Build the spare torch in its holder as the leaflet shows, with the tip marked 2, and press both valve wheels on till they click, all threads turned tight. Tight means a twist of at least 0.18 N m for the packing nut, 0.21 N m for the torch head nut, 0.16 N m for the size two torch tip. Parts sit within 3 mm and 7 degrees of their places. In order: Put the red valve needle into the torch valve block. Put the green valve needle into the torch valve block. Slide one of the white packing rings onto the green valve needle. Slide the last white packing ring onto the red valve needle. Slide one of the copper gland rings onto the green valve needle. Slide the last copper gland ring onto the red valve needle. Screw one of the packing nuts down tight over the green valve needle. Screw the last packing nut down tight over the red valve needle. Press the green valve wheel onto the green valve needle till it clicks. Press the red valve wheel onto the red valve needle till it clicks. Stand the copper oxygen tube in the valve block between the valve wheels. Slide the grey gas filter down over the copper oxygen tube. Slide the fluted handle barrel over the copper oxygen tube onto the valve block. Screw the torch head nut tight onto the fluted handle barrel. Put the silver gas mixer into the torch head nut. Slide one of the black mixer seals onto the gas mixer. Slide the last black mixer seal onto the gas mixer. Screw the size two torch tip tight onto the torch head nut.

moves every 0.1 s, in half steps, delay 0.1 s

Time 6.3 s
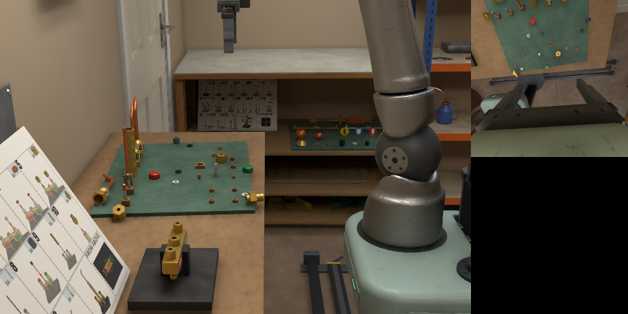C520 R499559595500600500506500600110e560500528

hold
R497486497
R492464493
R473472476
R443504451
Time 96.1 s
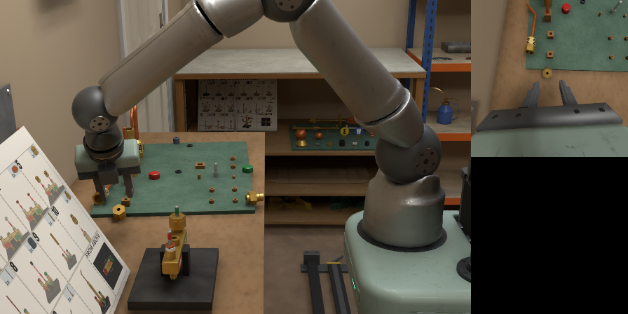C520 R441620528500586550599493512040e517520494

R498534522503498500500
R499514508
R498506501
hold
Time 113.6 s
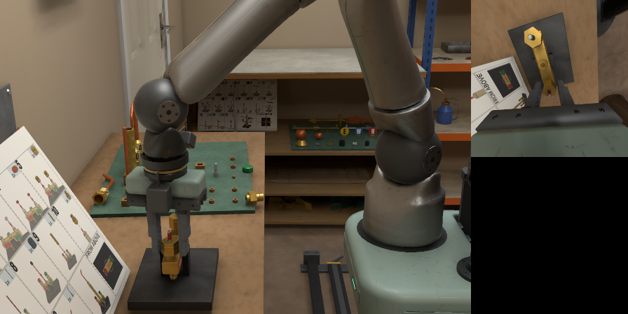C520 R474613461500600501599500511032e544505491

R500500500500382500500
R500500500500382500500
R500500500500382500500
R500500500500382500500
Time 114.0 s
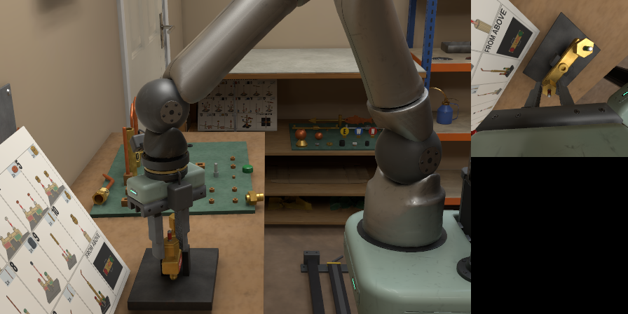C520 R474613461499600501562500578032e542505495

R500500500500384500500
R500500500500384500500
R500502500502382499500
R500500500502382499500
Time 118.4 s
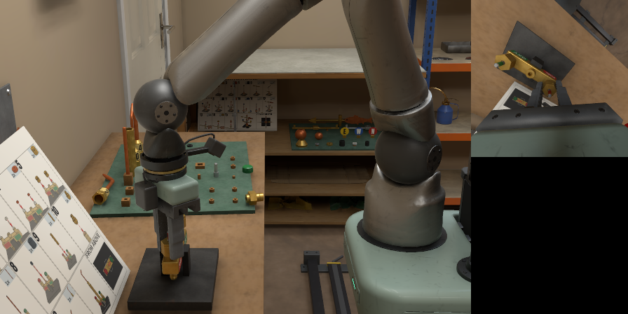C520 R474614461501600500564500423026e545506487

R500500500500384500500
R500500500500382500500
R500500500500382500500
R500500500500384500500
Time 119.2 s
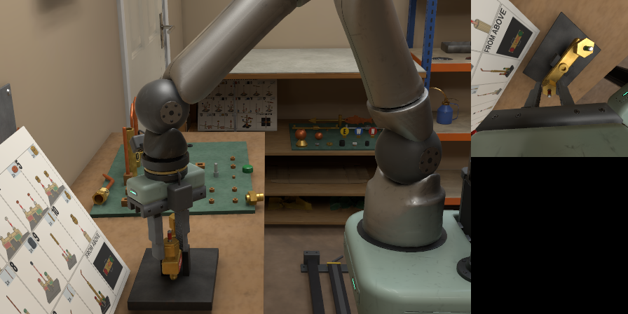C520 R474614461499600501562500578033e542505494

R500500500500382500500
R500500500500382500500
R500500500502384499500
R500500500502384499500
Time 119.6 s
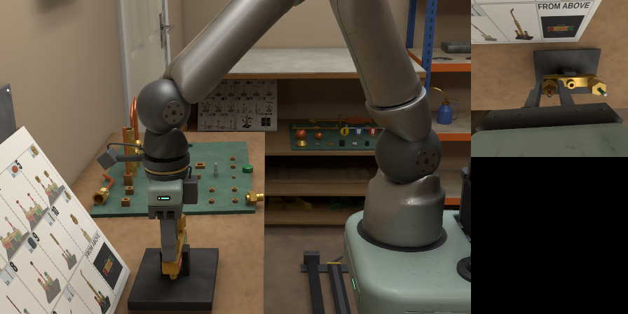C520 R474614461499600500477500597033e541505498

R500500500500382500500
R500500500500384500500
R500500500500382500500
R500500500500382500500
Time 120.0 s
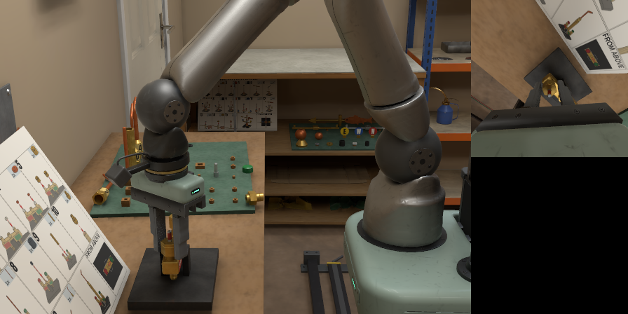C520 R474614461500600500405500533033e538506502

R500500500500384500500
R500500500500384500500
R500500500500382500500
R500500500500382500500
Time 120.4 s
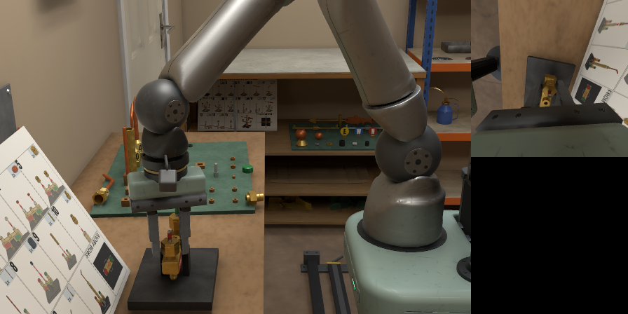C520 R474614461500600500410500457033e536507506

R500500500500382500500
R500500500500400500467
R500500500500480500500
R500500500500566500500
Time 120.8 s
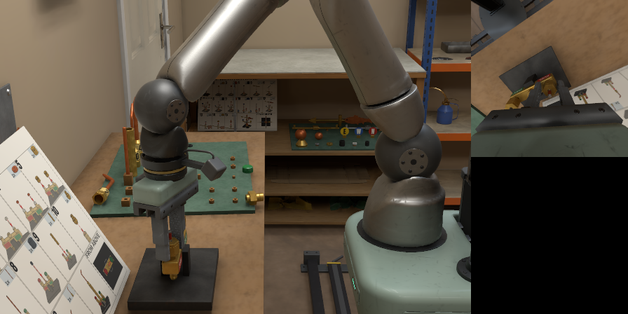C520 R474614461500600500464500407026e534507510

R500500500500604500500
R500500500500610500500
R500500500500610500500
R500500500500612500500
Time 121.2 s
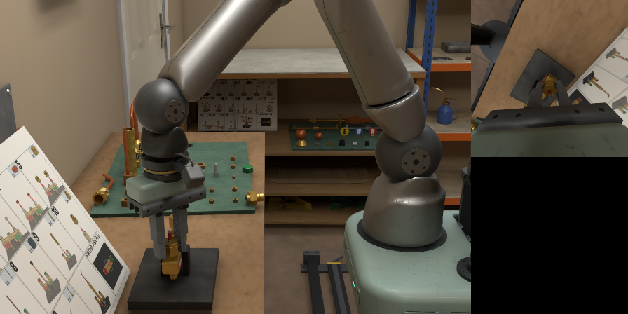C520 R474614461500600500405500467026e537506505

R500500500500612500500
R500500500500610500500
R500500500500610500500
R500500500500612500500
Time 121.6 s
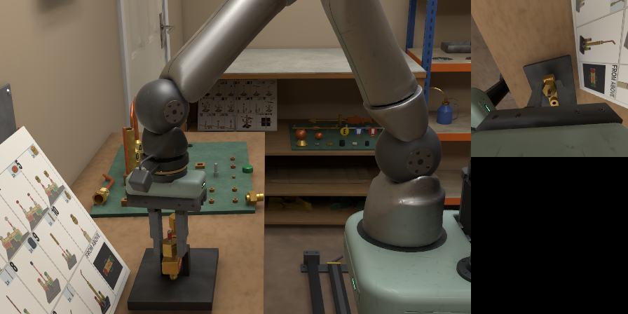C520 R474614461500600500413500550026e539506501

R500500500500612500500
R500500500500610500500
R500500500500610500500
R500500500500612500500
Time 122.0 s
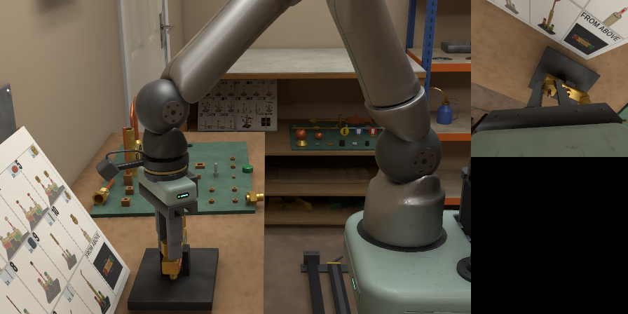C520 R474614461500600500480500598026e541505497

R500500500500612500500
R500500500500610500500
R500500500500610500500
R500500500500604500500
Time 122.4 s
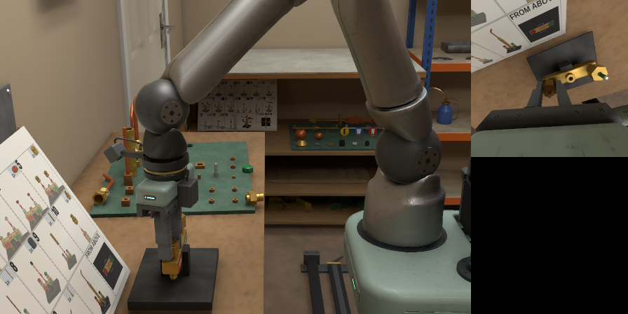C520 R474614461500600500551500586026e542505494

R500500500500566500500
hold
R500500500
hold
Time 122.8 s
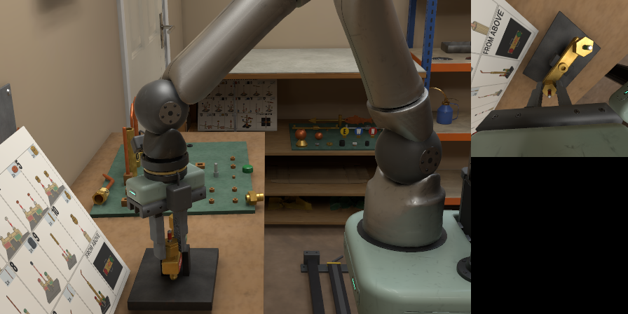C520 R474614461500600500580500560026e543505493

R500500500500508500500
R500500500500536500500
R500500500500564500500
R500500500500578500500
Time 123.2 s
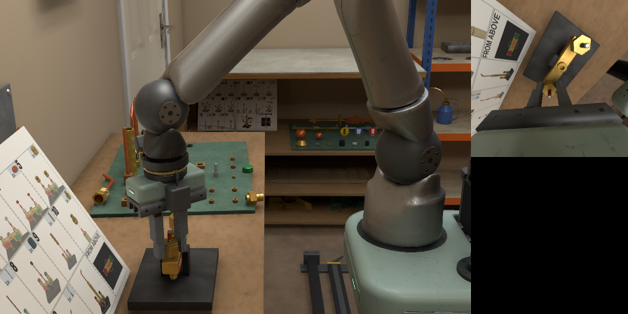C520 R474614461500600500589500545026e543505492

R500500500500576500500
R500500500500548500500
hold
hold
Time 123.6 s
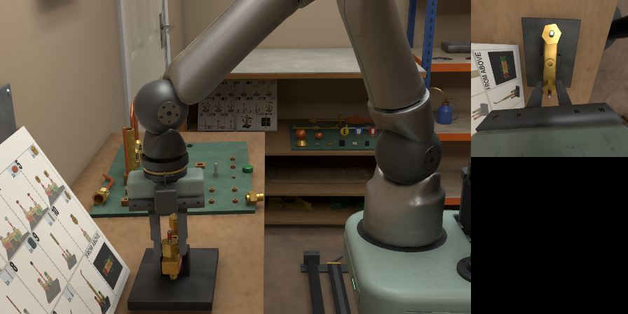C520 R474614461500600500600500504026e544505490

R500500500500502500510
R500500500500502500509
hold
hold
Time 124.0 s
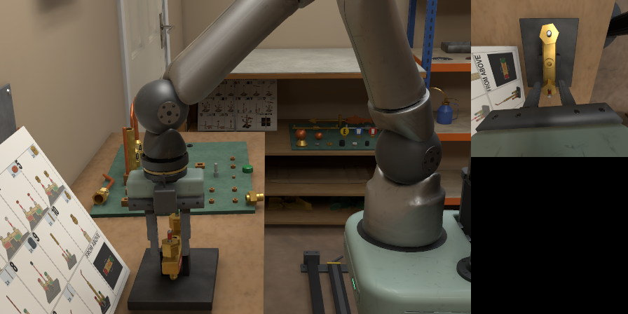C520 R474614461500600500600500503035e544505490

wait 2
R500480500
R501456502
R504438512
R505432529500498500500
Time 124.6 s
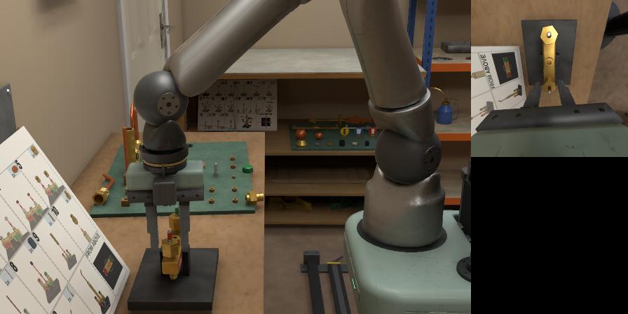C520 R474607462500600500600500503035e548503493

R511448568500494500500
R515472601500492500503
R510490618500490500500
R502502621502488499500
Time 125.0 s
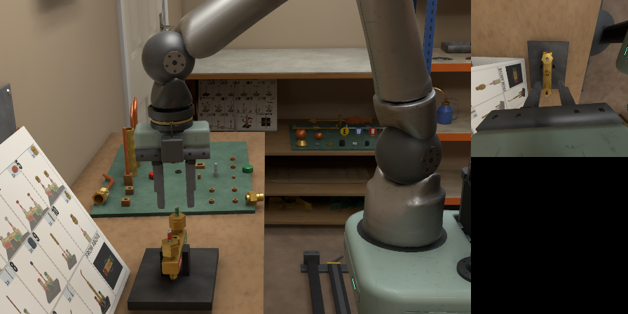C520 R477598482500600500600500509038e556500502

R498510622502488499500
R498514622500486500500
R500514621500484500500
R502514621500484500500
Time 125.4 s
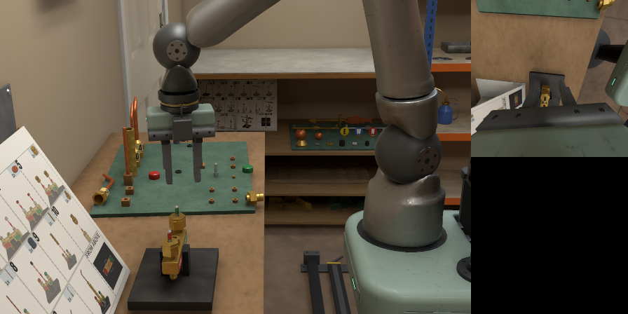C520 R477600505500600500598500518038e557499508

R512514621502484499500
R522514621502484499500
R530514617501484502500
R539516612501484502500
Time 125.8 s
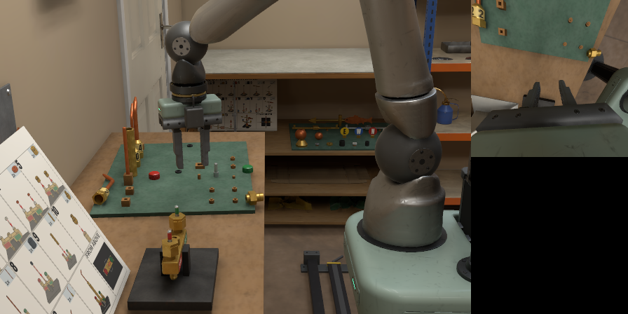C520 R482604535500600500595500531038e557499512

R548514610502484499500
R552514610502484499500
R558516607500484500500
R558516607500486500500
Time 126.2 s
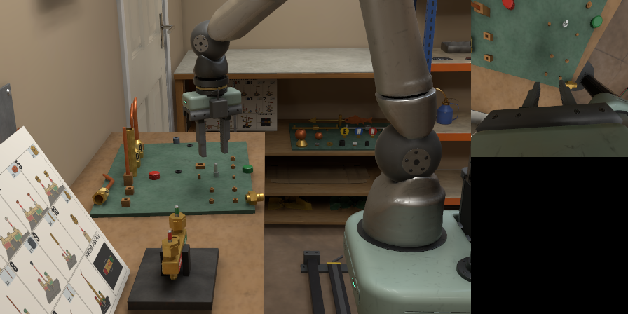C520 R494607559500600500590500543038e557499517

R554520608502488499500
R550526606502488499500
R540538601500488500500
R529552590500492500500
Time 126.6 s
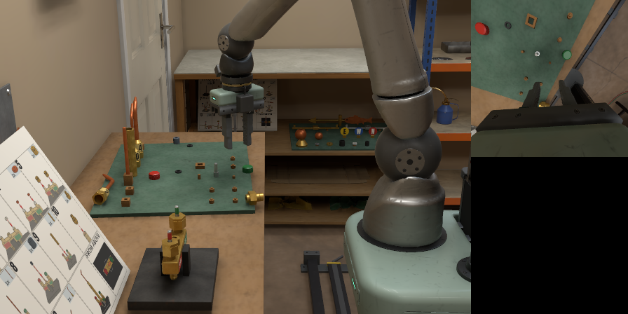C520 R506613582500600499586500551038e551502525

R515560560502496499500
R506558526503498500500
R502538506
R500516500
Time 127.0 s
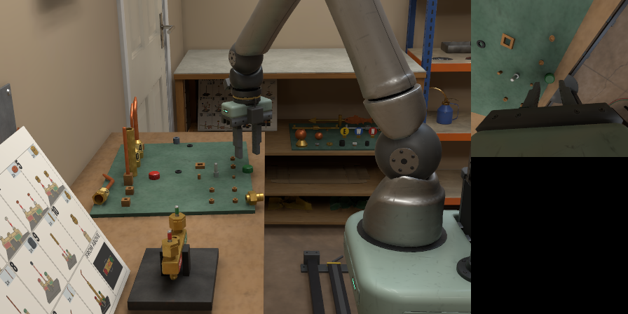C520 R508624591500600500585500553038e542506532

R499504498500500500500
hold
hold
hold
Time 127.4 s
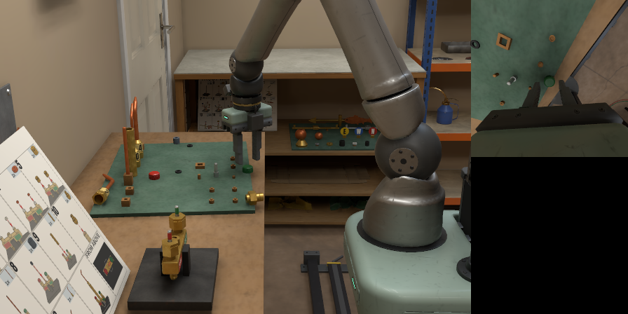C520 R508625591500600500585500553038e541506532

R500510500
R500520500
R500524500
R502524499
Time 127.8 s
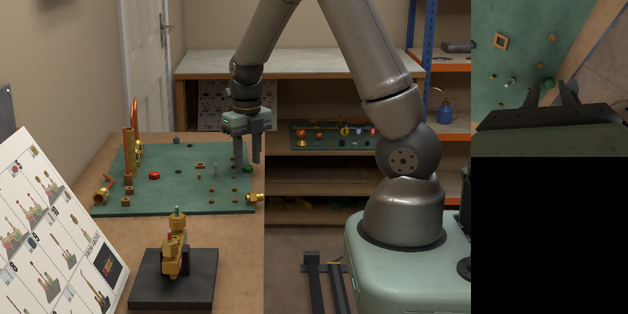C520 R508629591500600500585500553038e540507533

R500518500
R500508500
hold
hold
R500500500500500500462
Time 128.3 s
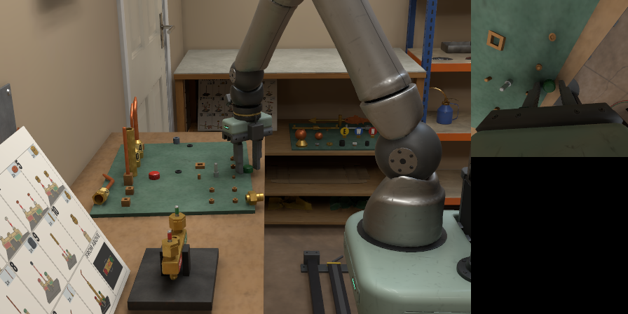C520 R508631591500600500585500553038e538508534

hold
hold
hold
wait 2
R500480500
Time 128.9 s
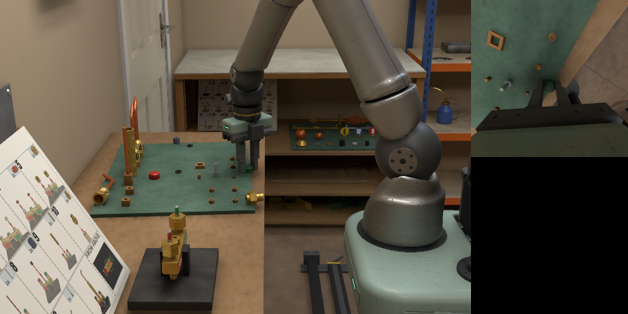C520 R508631591500600500585500553024e538508534

R498458494
R491440469
R481430444500498500500
R465436421500496500500
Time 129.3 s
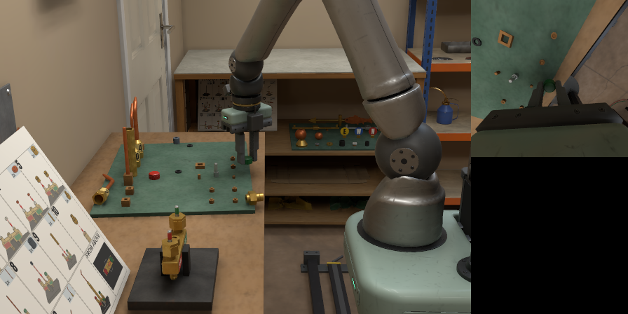C520 R506621586500600500585500553024e547503527

R450450406500496500500
R440460402499494498500
R434464402499494498500
R434468402500494500500
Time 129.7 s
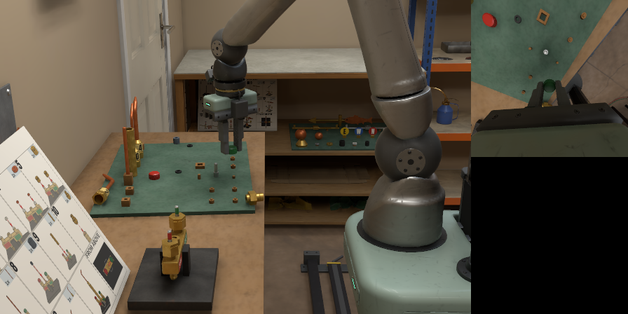C520 R495610566500600501583499556024e553500518

R437468399498494501500
R446468395498494501500
R455470390498492501500
R470468386500492500500
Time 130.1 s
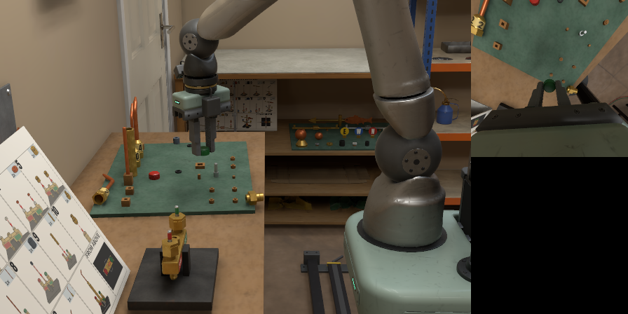C520 R481603543500600501580499560024e555499513

R481468384500494500500
R491470384498494501500
R500470382498494501500
R502472381500494500500
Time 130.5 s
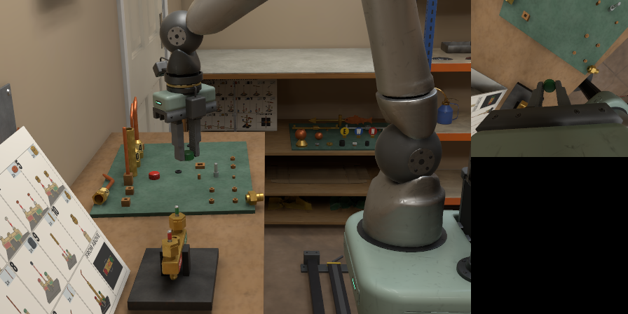C520 R477596518499600501577500564024e560498510

R499478380499496498500
R490494385499496498500
R483510396
R485534430498498501500
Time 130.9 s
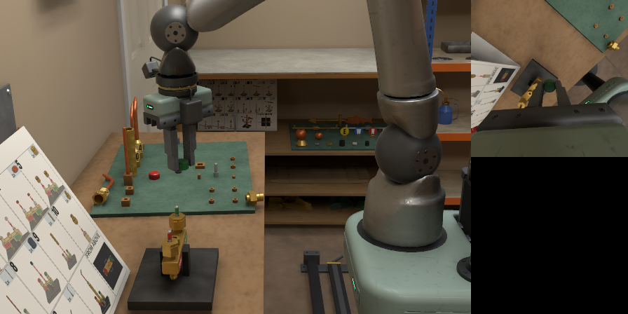C520 R476593492500600501575499566024e557499505

R493548469
R497536493
R499518498
hold
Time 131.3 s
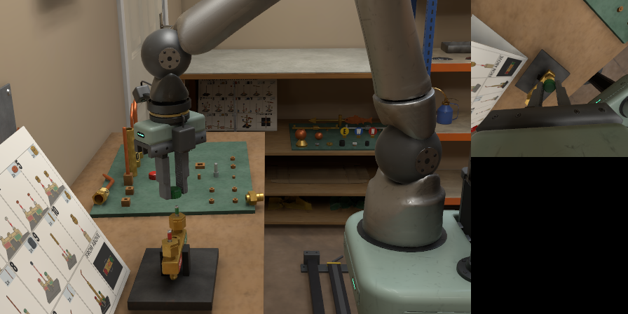C520 R474601485500600500574500567024e553500503

hold
hold
R502502499
R503504495
R505504493
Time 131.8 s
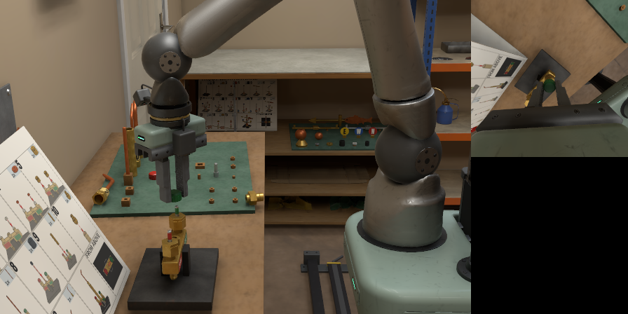C520 R475601484500600500574500567024e553500503

R506506495
R505508496
R503508497
R502510499
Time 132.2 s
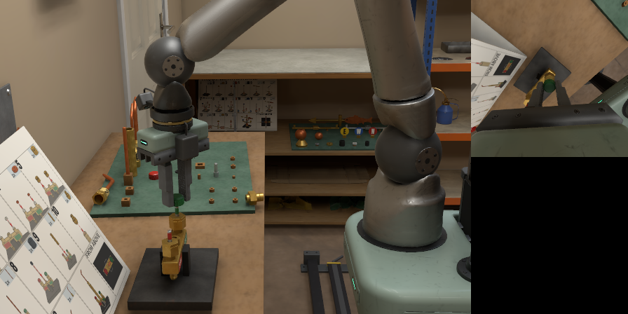C520 R475603483500600500574500567024e553500502

R500510500
R500510500
R500510500
R500508500
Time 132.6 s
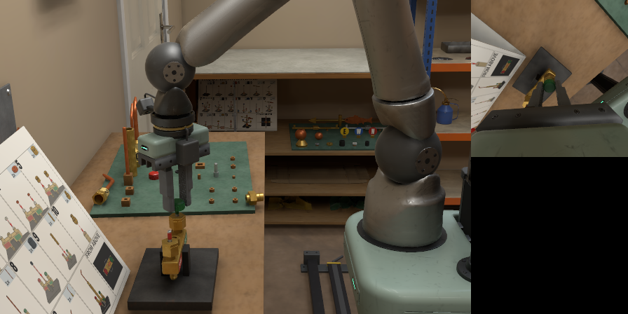C520 R475605483499600500574500567024e552501502

hold
R500502500
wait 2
R500508500
R500514500
R500520500
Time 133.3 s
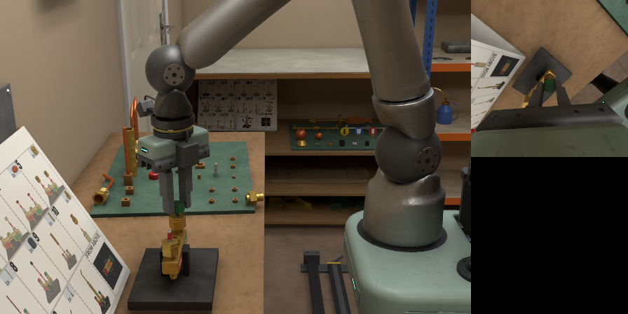C520 R475605483499600500574500567024e551501502

R500524500
hold
hold
R500514500
R500506500500500500500
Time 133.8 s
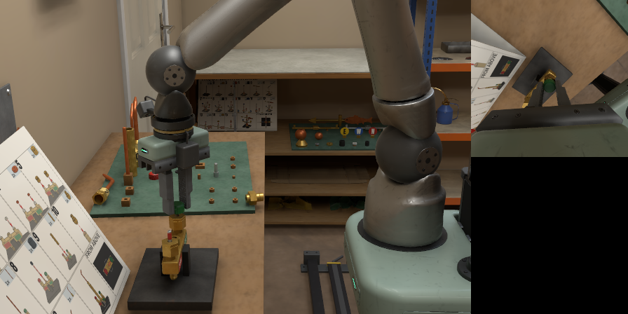C520 R475606483499600500574501567024e551501502

R500502500
R500502500500500500510
R500502500500500500508
hold
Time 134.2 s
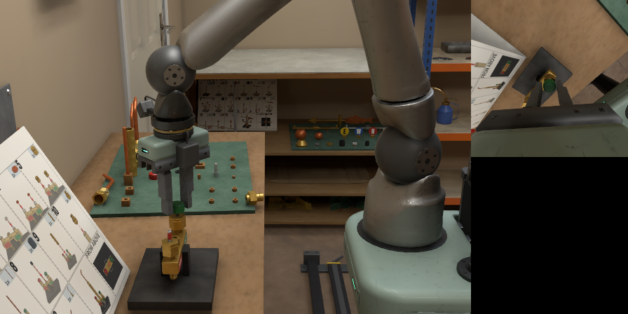C520 R475606483499600500574501567032e551501502

R500500500
hold
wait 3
R500478500
R499456506
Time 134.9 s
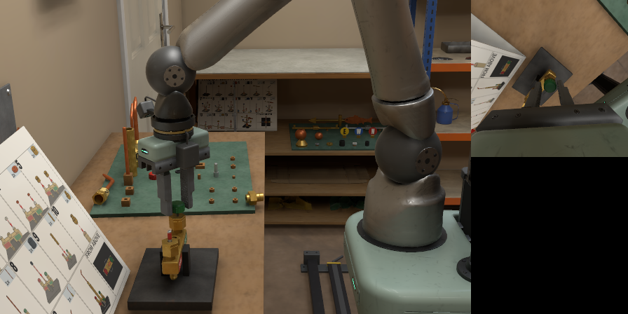C520 R475603483499600500574501567032e552501502

R496440527
R489438553501498502500
R481464585501494502500
R475498610503492503505
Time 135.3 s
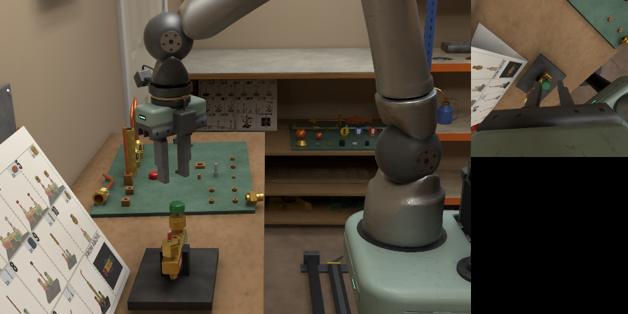C520 R472593498498600501572501569032e557499506

R471518623503492503500
R474522624503490503500
R474526621504490505500
R474526621505490503500
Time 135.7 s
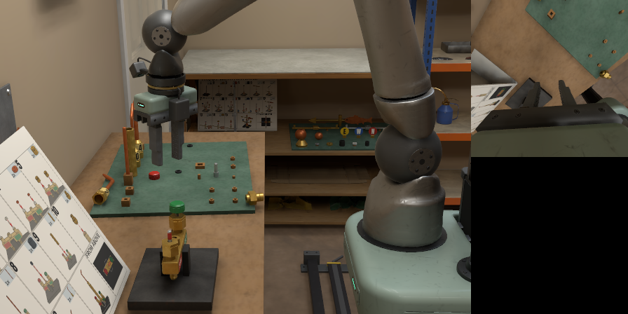C520 R467598525495600502567502574037e552500510

R473526619505490503500e457514514
R471528621504490505500e453518518
R473528619505490506500
R474530621505490503500
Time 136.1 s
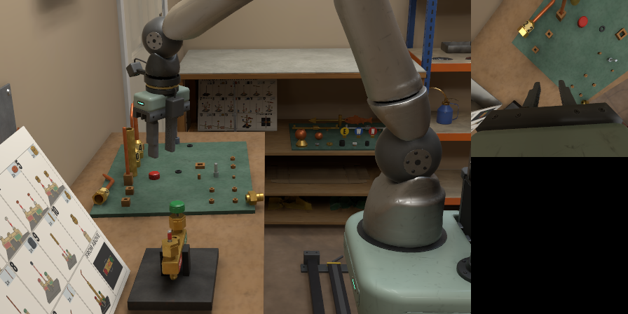C520 R462603549492600505562501579037e541504515

R474532621505490503500
R473538617504490505500
R474548605504492505500
R476560591503494503500
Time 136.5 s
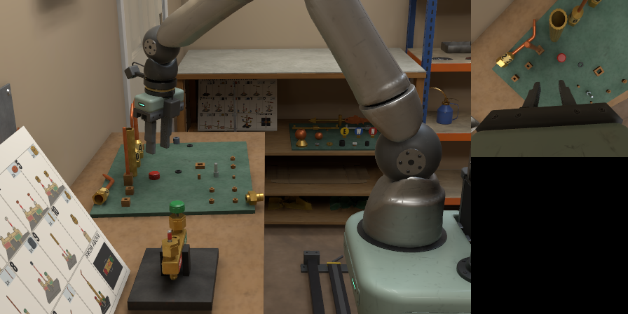C520 R457612574489599507556500583037e529512525

R481566559
R488560527
R492538506
R496516501
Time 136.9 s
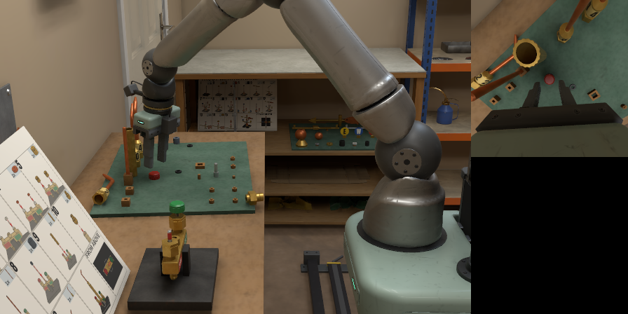C520 R454624583489599507555500584037e521518532

R500504500
hold
hold
R499510498
R498520501502500499500
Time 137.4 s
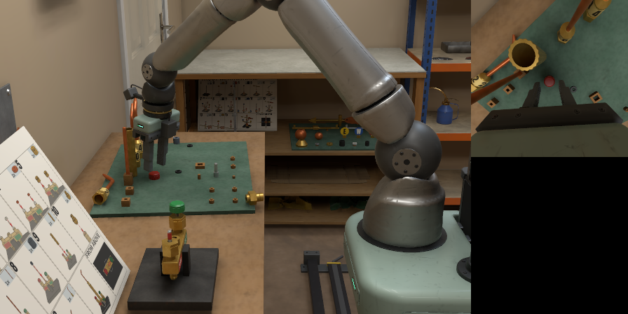C520 R454625583488599507555500584037e521519532

R497526503
R498526501
R498518501
R498506501
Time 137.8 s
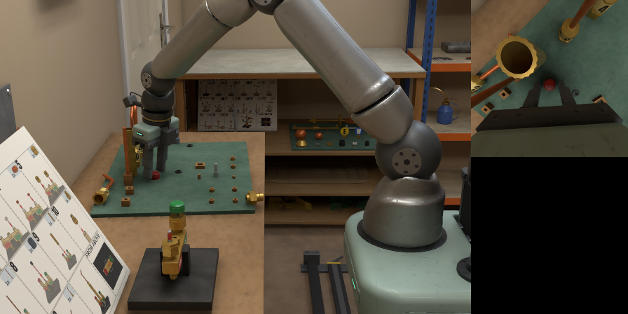C520 R453630583489599508555500584037e518521533

hold
R500500500501500502463
hold
hold
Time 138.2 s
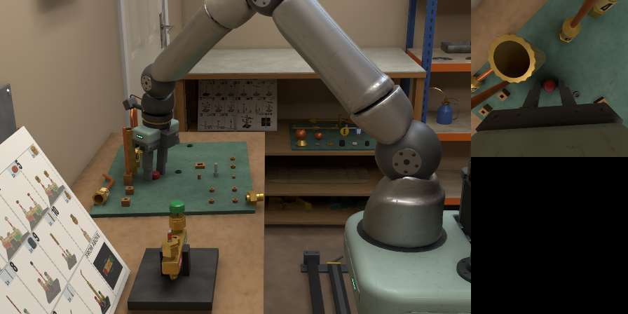C520 R453631584488599508555499584023e518521533

R500500500
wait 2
R502482499
R501460494
R503436475
